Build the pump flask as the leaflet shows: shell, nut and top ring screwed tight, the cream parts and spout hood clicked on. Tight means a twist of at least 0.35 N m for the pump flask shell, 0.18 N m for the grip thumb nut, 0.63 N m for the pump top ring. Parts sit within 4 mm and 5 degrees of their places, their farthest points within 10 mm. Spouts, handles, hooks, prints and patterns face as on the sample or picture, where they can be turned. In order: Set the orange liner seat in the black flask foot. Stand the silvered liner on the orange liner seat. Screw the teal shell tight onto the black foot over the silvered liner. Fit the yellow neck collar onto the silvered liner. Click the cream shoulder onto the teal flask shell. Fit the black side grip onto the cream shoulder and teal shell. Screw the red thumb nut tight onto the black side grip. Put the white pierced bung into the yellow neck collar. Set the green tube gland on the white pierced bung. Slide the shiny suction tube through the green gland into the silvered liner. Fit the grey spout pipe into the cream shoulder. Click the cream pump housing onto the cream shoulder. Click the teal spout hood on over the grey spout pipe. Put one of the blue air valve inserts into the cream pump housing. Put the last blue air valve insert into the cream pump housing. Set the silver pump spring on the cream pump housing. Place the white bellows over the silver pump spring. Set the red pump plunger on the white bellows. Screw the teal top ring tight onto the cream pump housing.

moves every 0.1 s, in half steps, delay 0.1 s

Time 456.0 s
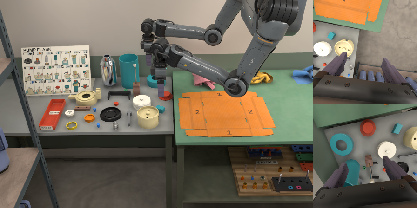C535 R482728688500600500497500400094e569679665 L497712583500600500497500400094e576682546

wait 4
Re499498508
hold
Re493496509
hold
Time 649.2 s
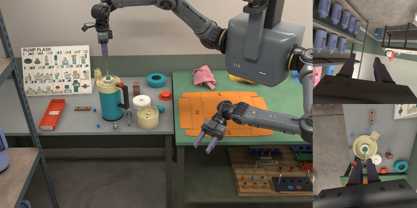C535 R428693635499600500488500599016e507617627 L536740509442539429578500437049e639702494

R504574500
R504572500
R504572500
R504574500
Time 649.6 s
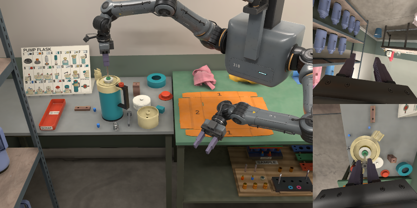C535 R428706635499600500488500599016e504623621 L536740509442539429578500437049e639702494

R504574500
R504570500
R504566500
R506556499
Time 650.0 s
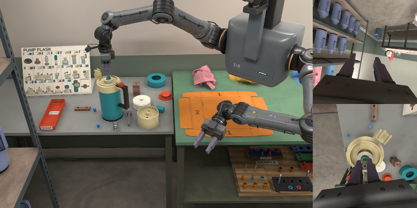C535 R428720635499600500488500599016e501629617 L536740509442539429578500437049e639702494

R508542499
R508530499
R510532499
R510528499
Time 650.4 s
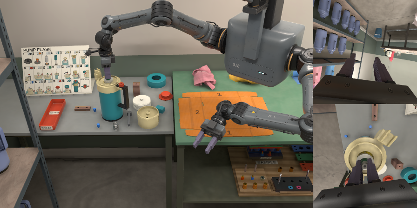C535 R428722634498600500488500599017e501631615 L536740509442539429578500437049e639702494

R510524501
R506512503
R502502502
R500500502
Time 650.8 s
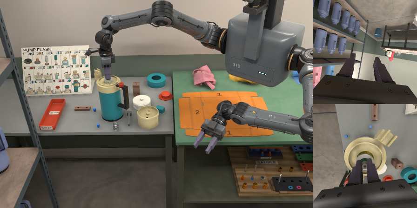C535 R428722635499600500488500599016e501631616 L536740509442539429578500437049e639702494

hold
R498500500
hold
hold
R500500500500500500519
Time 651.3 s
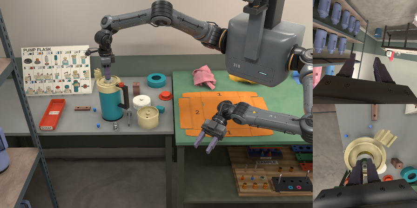C535 R428722635500600500489500599016e500631617 L537740509442539429578500437049e639702494

hold
hold
hold
hold
hold
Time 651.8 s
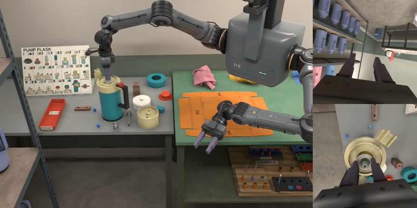C535 R428722635500600500488500599035e500631617 L536740509442539429578500437049e639702494

R500496500
R500482500
R506472501498504500500
R528476505494518501500
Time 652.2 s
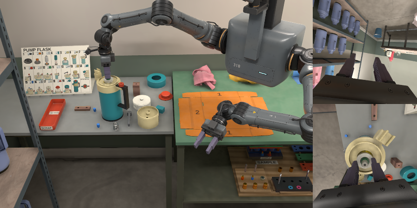C535 R428718635499600500490500599035e501629618 L536740509442539429578500437049e639702494

R551490512490532503500
R567504514484546502500
R573516515480556500500
R567526514478560497500
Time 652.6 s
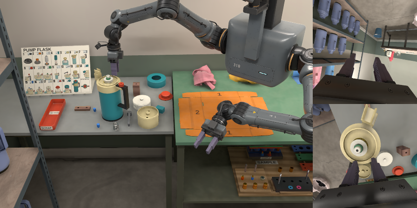C535 R442719638496599488523512596035e509620616 L537740509442539429578500437049e639702494

R559534513478562495500e513472528
R549546510477562493500
R541554507475562491500
R532562504473562487500
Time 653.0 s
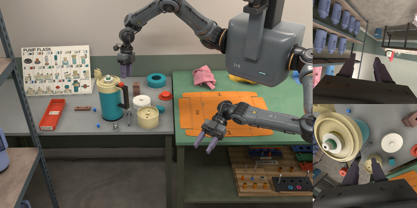C535 R453729640491596473566526571035e509616624 L537740509442539429577500437049e639702494

R522568501474560485500
R512572499474556485500
R504576497474552485500
R497582496476550483500
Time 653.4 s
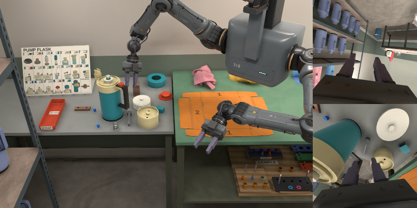C535 R456745640488590458592526529035e499623638 L536740509442539429577500437049e639702494

R491584495476548481500
R489582495474546479500
R489580495476544479500
R489572495480538481500
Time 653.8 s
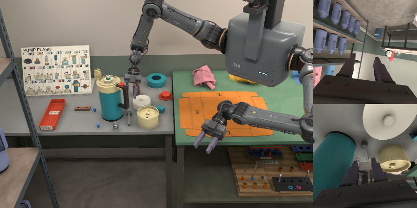C535 R454764638484583447599512490035e489638654 L536740509442539429577500437049e639702494

R491558495482530484500
R492542497487522488500
R496526500493514493500
R498510500496506498500
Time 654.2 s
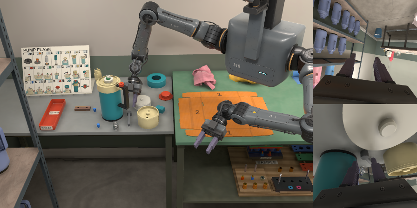C535 R452774638482579441596501472035e486648664 L537740509442539429578500437049e639702494

R500502500
hold
hold
R501508494500502500500
R500516486500504500500
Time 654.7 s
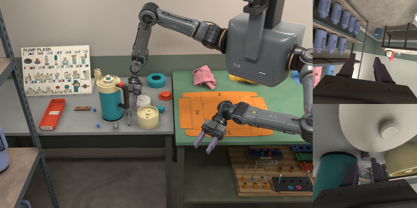C535 R452775637482579441596500471035e485649665 L536740509442539429578500437049e639702494

R498522482
R494524481
R494522485
R496516487500502500500
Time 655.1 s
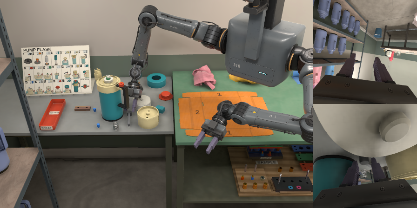C535 R451780633481579441595500470035e484653665 L536740509442539429578500437049e639702494

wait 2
R500500500
hold
R500500500500500500484
hold
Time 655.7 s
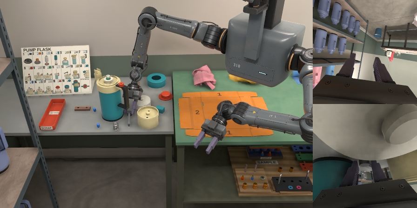C535 R451781632481579442595500469035e484654665 L536740509442539429578500437049e639702494

hold
hold
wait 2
R500498500
R500484500500498500493
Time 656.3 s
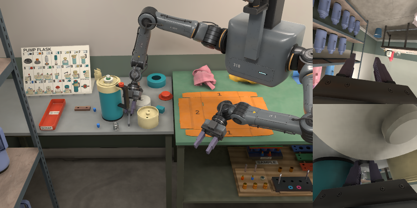C535 R451781632481579442595500469025e484654665 L536740509442539429578500437049e639702494

R504468500500498500504
R512446503502496502500
R521426507503494504500
R529412510505492505500e532414468
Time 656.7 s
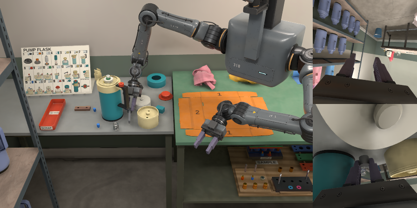C535 R453771633481579442596502471025e487643660 L536740509442539429578500437049e639702494

R533402510507490507500e543408463
R533398512511484509500e552408454
R529400510513478512500
R519408508518468516500
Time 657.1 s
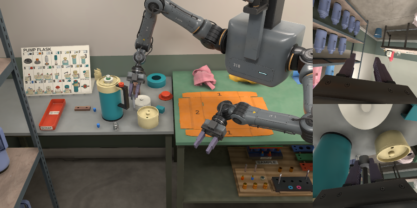C535 R460749636481582446598510481025e498622650 L536740509442539429578500437049e639702494

R509418507526456521500
R498434504529444524500
R488448502533436526500
R480462501533432524500
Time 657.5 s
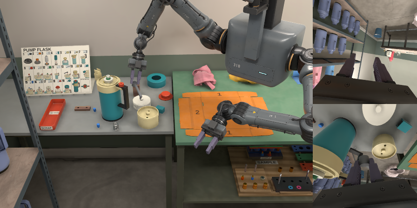C535 R461732637484589457594527521025e510612634 L537740509442539429578500437049e639702494

R476470501533430522500
R476472501534428520500
R476472501534426516500e517510442
R474472501533424512500
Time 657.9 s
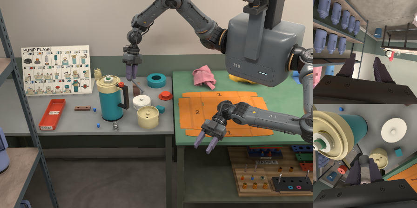C535 R456725637488596474562528573025e514614619 L536740509442539429578500437049e639702494

R473470503531424510500
R473470503530424506500
R474470501528424501500
R476470501526422499500
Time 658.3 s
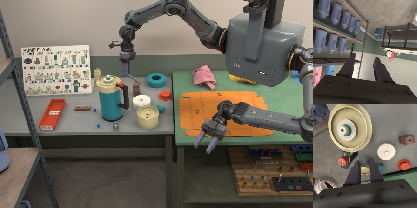C535 R450718638493599492507509599025e516619608 L536740509442539429578500437049e639702494

R475470503527422495500
R474472501527424493500
R474472501527422491500
R474476501527422491500e500532470
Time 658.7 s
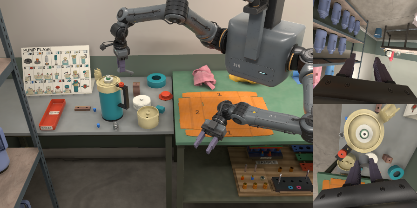C535 R444712638496599510449490586025e515626601 L536740509442539429578500437049e639702494

R472482499527422491500e502534468
R470488498527422491500
R470492498529422492500
R468498496533422492500
